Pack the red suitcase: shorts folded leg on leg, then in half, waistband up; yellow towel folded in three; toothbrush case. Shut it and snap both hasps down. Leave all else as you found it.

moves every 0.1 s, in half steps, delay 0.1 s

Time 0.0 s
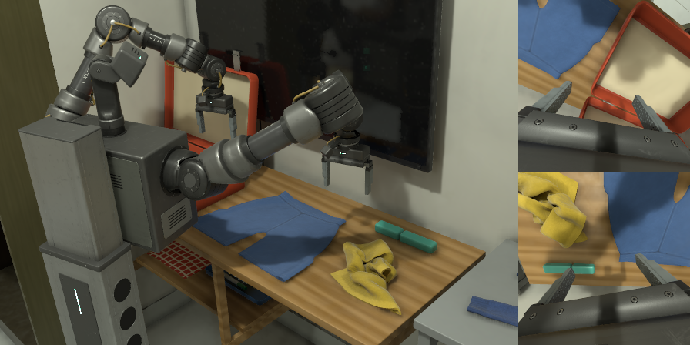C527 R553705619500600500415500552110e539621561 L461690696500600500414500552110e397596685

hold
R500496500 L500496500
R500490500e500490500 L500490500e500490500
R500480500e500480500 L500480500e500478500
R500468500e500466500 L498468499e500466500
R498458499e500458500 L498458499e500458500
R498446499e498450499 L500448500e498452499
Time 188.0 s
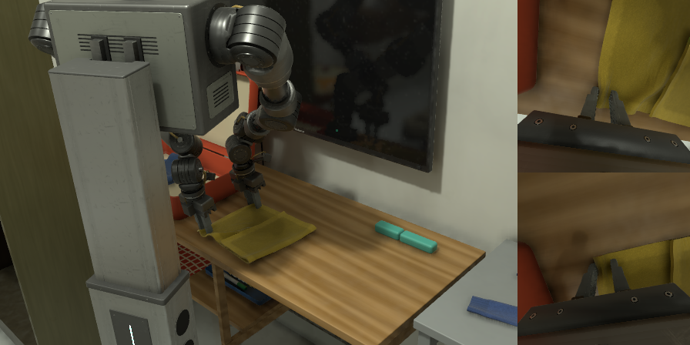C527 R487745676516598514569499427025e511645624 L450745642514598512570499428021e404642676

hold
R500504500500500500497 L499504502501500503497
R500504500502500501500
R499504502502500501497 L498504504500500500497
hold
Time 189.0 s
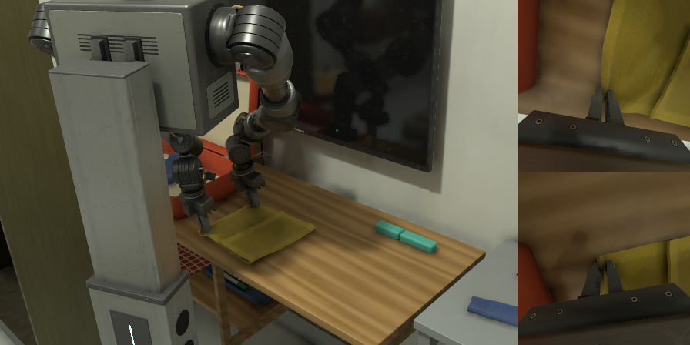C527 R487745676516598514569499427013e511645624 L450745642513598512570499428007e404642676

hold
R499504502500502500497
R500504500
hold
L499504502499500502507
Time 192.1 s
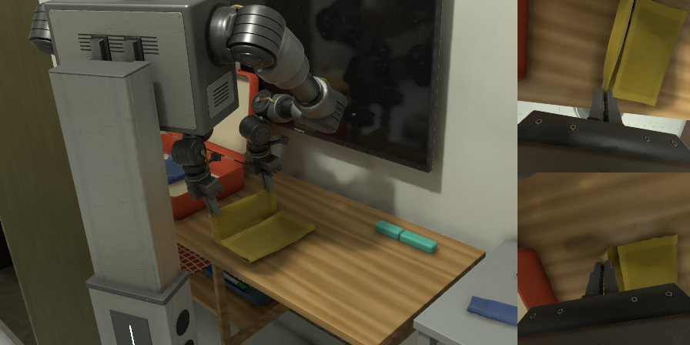C527 R501724662512598517567504426004e541644612 L462724629524596511566492425004e415639674

R533500464502500501500 L534498460496502498500
R533504464 L531502463496502500500
R532508466501502503500 L530508465496502500500
R532512466503502503500 L529512469494502499500
R530518469 L529516469494504499500
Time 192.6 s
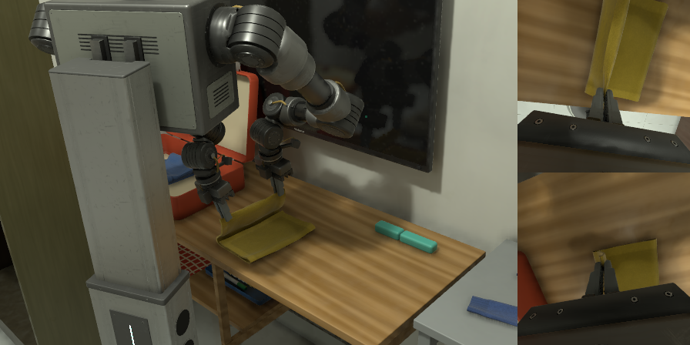C527 R508724654512598518567505426004e548644606 L469724621525597509565490425004e421641669

R528520471504500502500 L526520470493504501500
R525524472 L523524473
R524526473504500502500 L521526476495502502500
R520530478 L518530477496502500500
R517534481504500502500 L517532481494502499500
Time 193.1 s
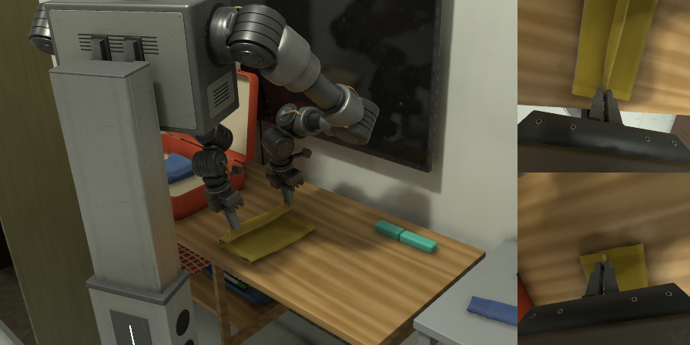C527 R515730647510597520567508426004e557645594 L476730614523597504564487424004e426644662

R515536485504500502500 L513536484494502499500
R512538488 L511536489493502501500e508506486
R508540492504502502500 L507540490
R504538495 L505538493496502500500
R503526497 L502526496
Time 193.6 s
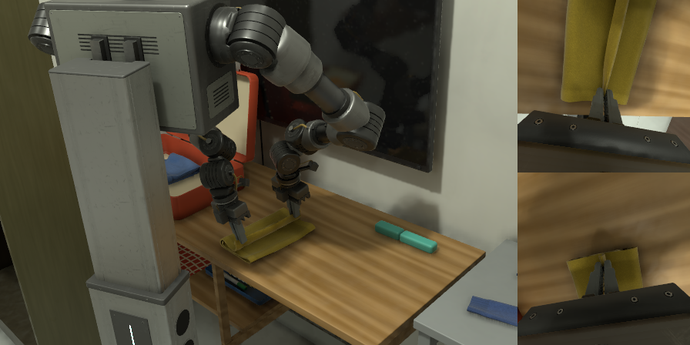C527 R517738644509597522566510426004e558647590 L479738611523597499563485424004e427646659

R501510498502500501500
hold
hold
hold
R500500500500500500526 L501500498499500502526
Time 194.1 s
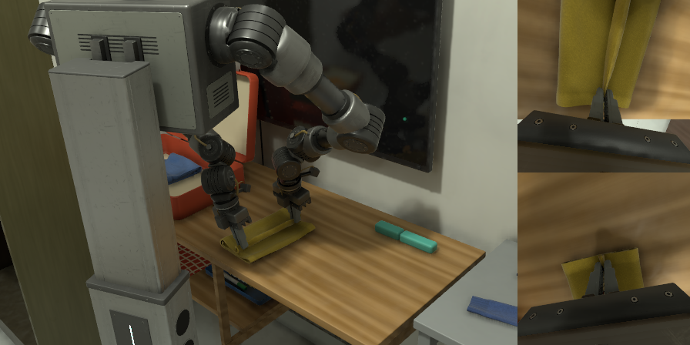C527 R518741643509597523566511426004e558647589 L479741611523597498562484424004e427647658

R503498499 L502498496
R503496497 L504496495
R507496494 L505494493
R508494491 L508494491
R513494486 L513494486
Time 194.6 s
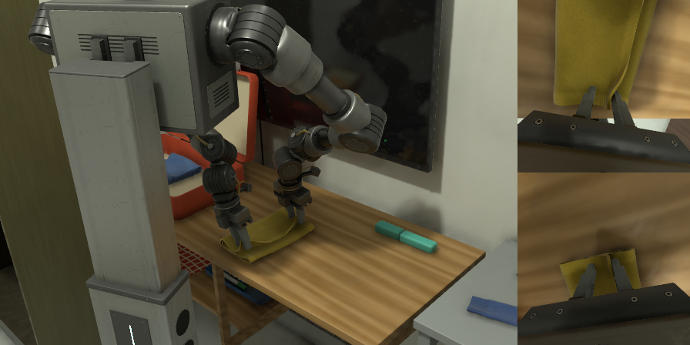C527 R519740642509597523566511426030e559647588 L480740610522597498562484424030e428646657

R517492481 L519492482
R520488478 L520488478
R521480476 L521480476
R519474480 L518474479
R512468488 L513466486
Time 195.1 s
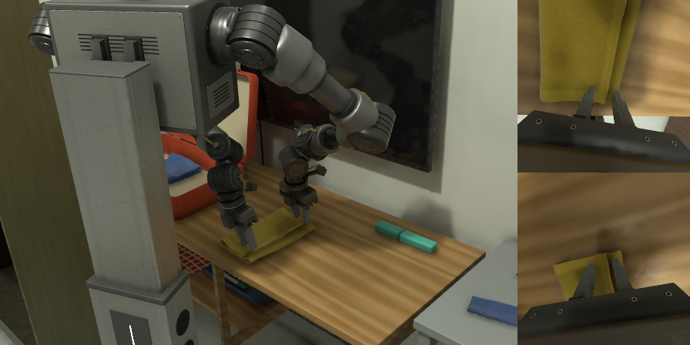C527 R523737638509597523566511426030e563645584 L484737605522597498563484424030e431646654

R503464497 L506464496
R499462502 L498462504
R496464505 L495464507
R495466507 L493468506
R493472506 L493474506
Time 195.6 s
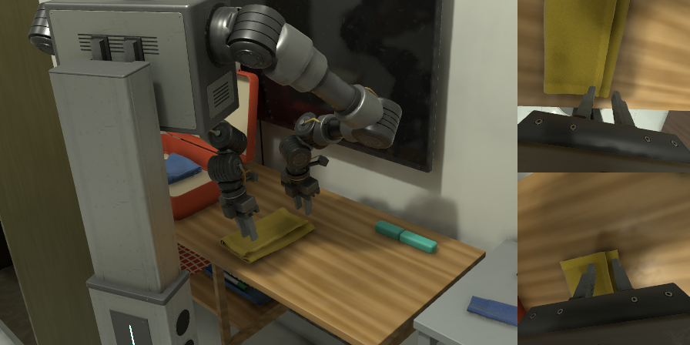C527 R523728638509597523566511426030e566642584 L485728605522597498563484424030e433644656

R497484503 L497484503
hold
hold
hold
R499502502498508504516 L497502501498492499516
R497502503498514506500 L497502503496484500500
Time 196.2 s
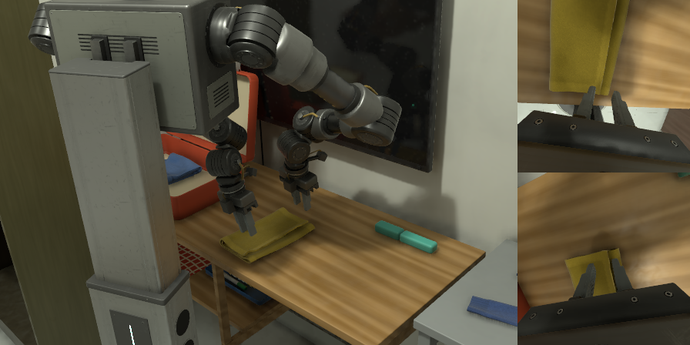C527 R523726638509597523566511426030e566641585 L484726605522597498563484424030e433643657

R494504504497522507500 L494504504496478500500
R495504502496524509500 L497504503496476500500
R495506502496526509500 L494506504496472500500
R497506503495526511500 L496506505495470502500
R494506504495528511500 L494506504493470501500
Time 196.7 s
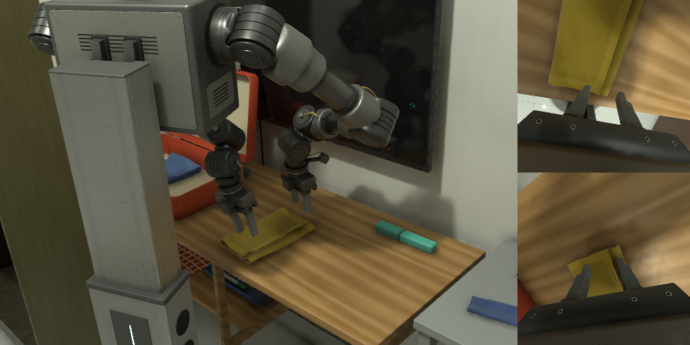C527 R522727639506598519553513416046e565643585 L483727606522597498574482435046e430645656

R495506507495530511500 L494506504493468501500
R493506506493532510500 L492506508493466501500
R493506506493534510500 L493506506493466501500
R493506506495534513500 L491506505493464501500
R494508504495536513500 L493506506493462501500
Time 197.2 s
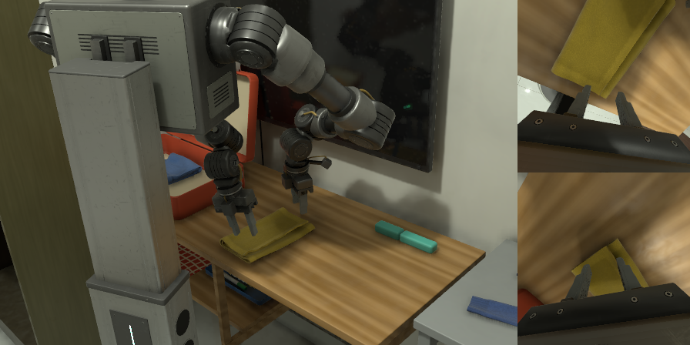C527 R521729640501599513527512404046e562645587 L482729607521598498590480461046e425650655

R494506504495536513500 L493508506493462501500
R493506506495538513500 L493508506493462501500e482514497
R492506508495536513500e494502504 L491508505491460501500
R492508508495538513500 L491506505491460501500
R492506508495536513500 L491506505491460501500
